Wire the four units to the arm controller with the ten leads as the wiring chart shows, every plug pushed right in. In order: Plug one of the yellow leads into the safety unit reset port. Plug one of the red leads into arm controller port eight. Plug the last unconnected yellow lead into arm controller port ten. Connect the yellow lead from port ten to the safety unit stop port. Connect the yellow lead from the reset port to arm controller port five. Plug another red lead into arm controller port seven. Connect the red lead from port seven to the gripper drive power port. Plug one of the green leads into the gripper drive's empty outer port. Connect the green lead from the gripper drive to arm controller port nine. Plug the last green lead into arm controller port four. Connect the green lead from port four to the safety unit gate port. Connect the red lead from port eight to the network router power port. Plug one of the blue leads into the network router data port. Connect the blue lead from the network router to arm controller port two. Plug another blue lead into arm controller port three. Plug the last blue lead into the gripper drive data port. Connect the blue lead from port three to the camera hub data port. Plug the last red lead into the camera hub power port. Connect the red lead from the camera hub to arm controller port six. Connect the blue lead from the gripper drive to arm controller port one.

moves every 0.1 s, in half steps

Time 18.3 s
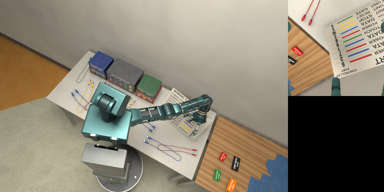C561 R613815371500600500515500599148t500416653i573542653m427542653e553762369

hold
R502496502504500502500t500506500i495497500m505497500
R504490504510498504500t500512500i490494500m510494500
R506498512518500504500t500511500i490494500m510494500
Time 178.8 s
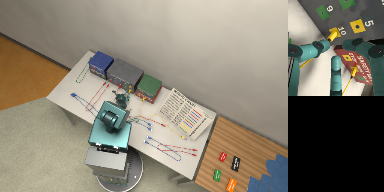C561 R486885464541550576588457481024t500480652i518510652m482510652e474865353

R500500484498500500500
R499500464496502502500
R503512446496502502500
R506528432496502502500
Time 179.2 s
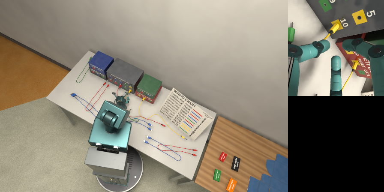C561 R486886457541552575588457482024t500480652i518510652m482510652e474866347

R508536430496502502500
R509534438496502502500
R507528452496502502500
R505520466496502502500
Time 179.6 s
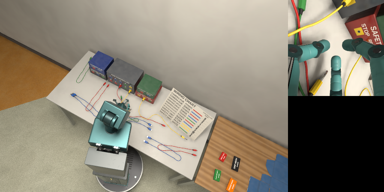C561 R487893444541555573589458482024t500480652i518510652m482510652e473865334

R504510482498502500500
hold
hold
R500500500
B499500500
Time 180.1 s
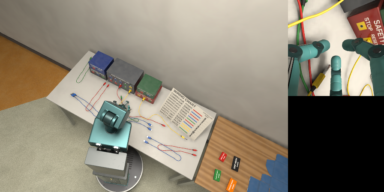C561 R488894441541556572589458481024t500480652i518510652m482510652e472864332

B491500500
B476500500
B461500500
B452500500
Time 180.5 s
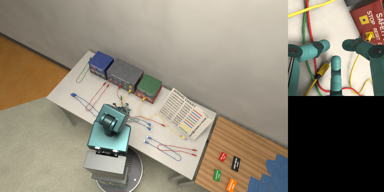C561 R487895433542556571589458481024t500480652i518510652m482510652e471864322

B451500500
B458500500
B471500500
B487500500
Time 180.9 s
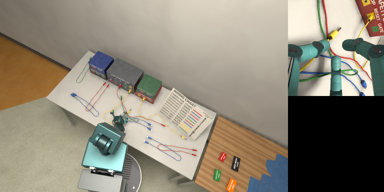C561 R483894413542556572589458481024t500480652i518510652m482510652e468864305

hold
hold
hold
hold
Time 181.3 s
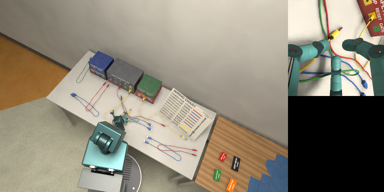C561 R484895414542556572589458481024t500480652i518510652m482510652e468864304

hold
hold
hold
R508502520500504500500t500497500i502501500m497502500
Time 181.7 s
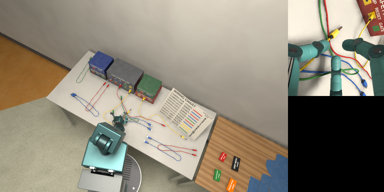C561 R484894414542556572589458481024t500480652i518510652m482510652e468864304

R517502538500510500500t500495500i504502500m495503500
R521502548500512500500
R521504552500514502500
R519508548500512502500
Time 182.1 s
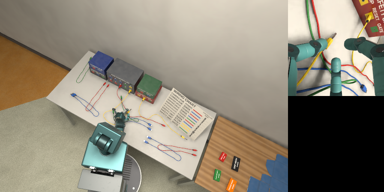C561 R488895423547556568587459474034t500475652i521512652m478513653e469866314

R515514538500510500500
R506524518
R500532502
R498532494
